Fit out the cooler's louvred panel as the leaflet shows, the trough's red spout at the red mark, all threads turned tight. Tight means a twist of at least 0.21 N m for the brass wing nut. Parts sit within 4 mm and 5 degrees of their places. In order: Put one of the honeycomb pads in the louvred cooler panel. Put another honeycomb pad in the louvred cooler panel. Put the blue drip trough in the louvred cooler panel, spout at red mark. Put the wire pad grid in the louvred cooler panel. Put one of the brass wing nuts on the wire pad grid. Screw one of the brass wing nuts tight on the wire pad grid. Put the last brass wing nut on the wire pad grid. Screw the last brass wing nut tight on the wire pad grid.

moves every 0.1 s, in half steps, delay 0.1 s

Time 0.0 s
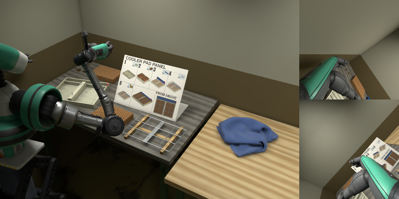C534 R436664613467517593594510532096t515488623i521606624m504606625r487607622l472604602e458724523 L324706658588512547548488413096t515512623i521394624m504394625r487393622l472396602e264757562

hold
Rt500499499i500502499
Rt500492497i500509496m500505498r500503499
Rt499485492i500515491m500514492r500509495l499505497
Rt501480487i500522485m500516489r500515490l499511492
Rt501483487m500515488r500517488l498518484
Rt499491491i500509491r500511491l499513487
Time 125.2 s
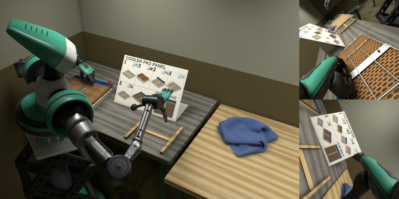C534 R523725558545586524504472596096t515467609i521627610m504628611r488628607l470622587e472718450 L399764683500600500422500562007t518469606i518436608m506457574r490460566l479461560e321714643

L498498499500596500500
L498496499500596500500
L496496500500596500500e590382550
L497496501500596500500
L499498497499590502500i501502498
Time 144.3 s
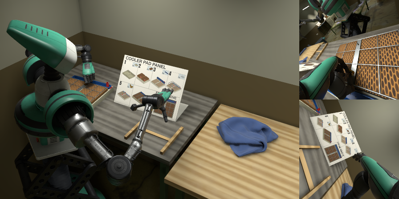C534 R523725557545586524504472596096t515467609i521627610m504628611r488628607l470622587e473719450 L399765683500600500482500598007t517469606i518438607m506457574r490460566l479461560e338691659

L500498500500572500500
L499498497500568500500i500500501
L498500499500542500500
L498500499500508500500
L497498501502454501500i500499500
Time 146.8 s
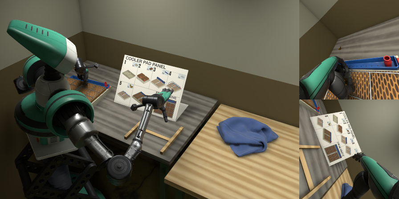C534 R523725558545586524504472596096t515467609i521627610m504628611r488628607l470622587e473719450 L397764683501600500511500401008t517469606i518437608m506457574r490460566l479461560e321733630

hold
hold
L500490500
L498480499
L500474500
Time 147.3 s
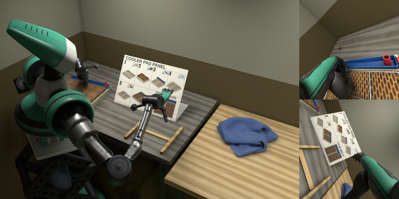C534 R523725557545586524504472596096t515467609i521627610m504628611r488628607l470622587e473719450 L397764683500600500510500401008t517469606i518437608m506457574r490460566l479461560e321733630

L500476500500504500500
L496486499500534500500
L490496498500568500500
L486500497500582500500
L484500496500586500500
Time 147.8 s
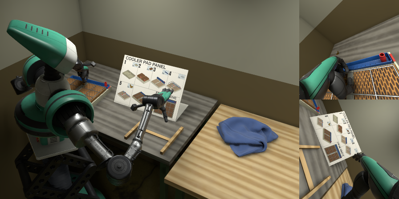C534 R523725558545586524504472596096t515467609i521627610m504628611r488628607l470622587e473719450 L397760683500600500486500401008t517469606i518437608m506457574r490460566l479461560e317732626

L486500497500586500500e462476464
L488500498501586498500
L488500498499586497500
L487498499499580497500
L492498499501550498500
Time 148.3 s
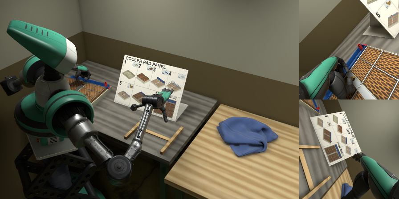C534 R523725557545586524504472596096t515467609i521627610m504628611r488628607l470622587e473719450 L393759682499600500420499440008t517469606i518437608m506457574r490460566l479461560e309726618

hold
L500500500
hold
L500500500500502500500t500498501i500502500
L500510500500512500500t501497500i500503499m500500499r500500499
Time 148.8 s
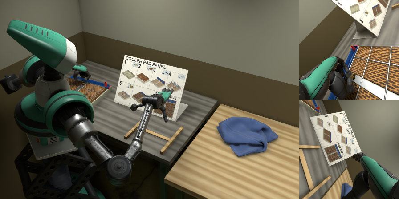C534 R523725557545586524504472596096t515467609i521627610m504628611r488628607l470622587e473719450 L392759682500600501409500459008t517469606i518437608m506457574r490460566l479461560e308725619

L500520500500524500500t500499500i500502500m500499500r499500500
L500524500500540500500t501498499i501503499m500500499r500500499
L500522500500554500500t501494497i501506497m500500497r500500497l500500498
L500514500500570500500t500501500i500501500m500500501r501500500l499500500
L500506500499584502500t499502501i499498501r500500501l500500501
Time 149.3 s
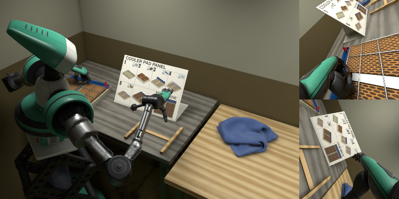C534 R523725557545586524504472596096t515467609i521627610m504628611r488628607l470622587e473719450 L392764682500600501400500500001t518465605i519442605m507457572r490460564l479461558e311724626

L500502500499590502500i499496503m500500502l500500501
L500502500497586501500t500501501i499496503e535462569
L498504499497578501500i499497503
L498500499500570500500
L499498497500558500500
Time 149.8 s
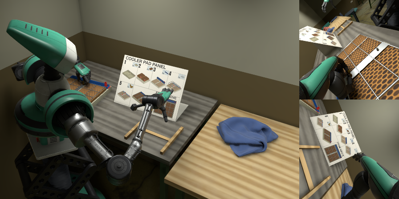C534 R523725558545586524504472596096t515467609i521627610m504628611r488628607l470622587e473718450 L393765682500600500423500564006t518467607i517437609m507457574r490460566l478461560e319717640

L497500497499550502500
L496500499499540502500t497499500i501503499
L498500499500532500500t495499499i501504498
L498500499500522500500t494499499e511480515
L498500499500514500500t493498499i501505498
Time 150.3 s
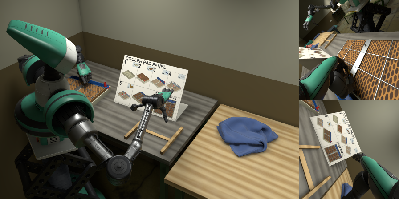C534 R523725557545586524504472596096t515467609i521627610m504628611r488628607l470622587e473719450 L393765682500600500452500588007t522468607i517436610m507457574r490460566l478461560e325710649

L498500499500508500500t495499498i501505497
Lt496496497i502507496m500500498r500500498l500500498
Lt496494497i502509495m500500497r500500497l501500497
Lt496493497i502510495m500500497
Lt496493497m500500497r500500497l501499497
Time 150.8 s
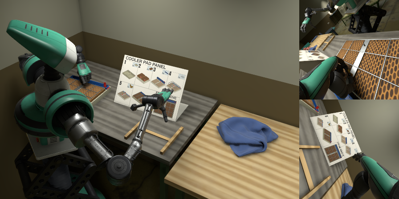C534 R523725557545586524504472596096t515467609i521627610m504628611r488628607l470622587e473719450 L393765682500600500455500589005t522467606i518437609m507457572r490460564l479461557e326708650

L500498500m500500497r500500497
Lm500500497l501499498
Lt496494497m500500497r500500497l500500498
hold
Lt496495498i502509496m500500497r500499497l500500498
Li502508496m500500497l500499498
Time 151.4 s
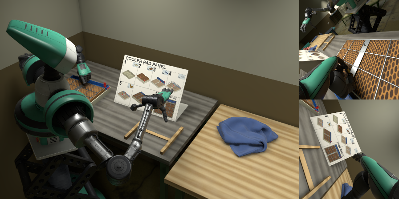C534 R523725557545586524504472596096t515467609i521627610m504628611r488628607l470622587e473719450 L393765682500600500455500589005t522466606i518437609m507457567r490460559l479460554e326708650

hold
Lt496496498m500499498r499499499l500499499
Ll500499499
Lm500499499r500499499
Lt496496498i501507497m500499499r500499499
Lr500498499
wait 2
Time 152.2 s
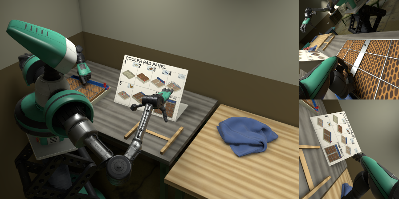C534 R523725557545586524504472596096t515467609i521627610m504628611r488628607l470622587e473719450 L393765682500600500455500589006t522467606i517437609m507455563r490457556l478458551e326708650

Lt496497498
hold
Li501506497m500500501
Lr500500501
Ll500500501
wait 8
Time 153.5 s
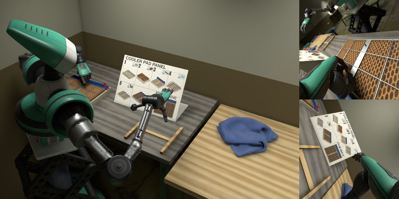C534 R523725557545586524504472596096t515467609i521627610m504628611r488628607l470622587e473719450 L393765682500600500455500590006t522467606i518437609m507455563r490457557l478458552e326708650

hold
hold
hold
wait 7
L500498500500514500500
L498498499500524500500
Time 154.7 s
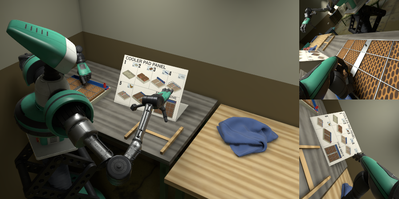C534 R523725557545586524504472596096t515467609i521627610m504628611r488628607l470622587e473719450 L393765682500600500456500590006t522467606i518437609m507455563r490457557l478458552e326708650

L498498499502522501500
L498498499500518500500
hold
hold
hold
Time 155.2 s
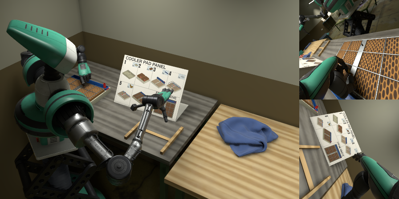C534 R523725557545586524504472596096t515467609i521627610m504628611r488628607l470622587e473719450 L393765682500600500469500595006t523467606i517437609m507455563r490457557l478458552e329705652

L500498500500500500500
L500498500500480500500
L500498500502458501500e472532472
L500496500500442500500
L500492500500434500500
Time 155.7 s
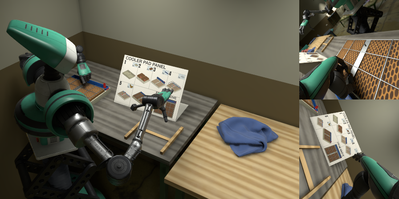C534 R523725558545586524504472596096t515467609i521627610m504628611r488628607l470622587e473719450 L393765682500600500455500589006t521467606i518438609m507455563r490457557l478458552e326708649

L503482499500430500500t498497499
L503472499500432500500m500501501r500501500e464532450
L500460500500434500500t499499500m500501502r500501501l501501501e467522453
L498450499500440500500t499503501i499497501m500503509r500503509l501503508e473516460
L500442500500450500500
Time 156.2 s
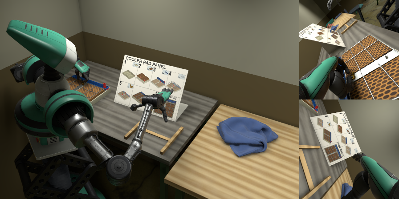C534 R523725557545586524504472596096t515467609i521627610m504628611r488628607l470622587e473719450 L392759682500600500411500546000t518464605i519443606m507456564r490458557l478459552e317718637

L500446500500464500500m500500505
L500466500500480500500i500499501m500500502
Lm500499502
hold
hold
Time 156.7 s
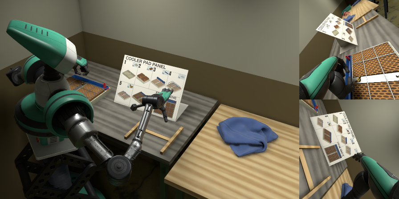C534 R523725557545586524504472596096t515467609i521627610m504628611r488628607l470622587e473719450 L392748682500600500402500519004t517467606i518439608m507457573r490460566l479461560e314720632

L496496516503486499500t500503500i499497500
L492492531505470498500t500508500i499492499
L490492543511456494500t500510501i499490499
L487496551518446492500t499508502
L487500555521440489500t499504500e485520460
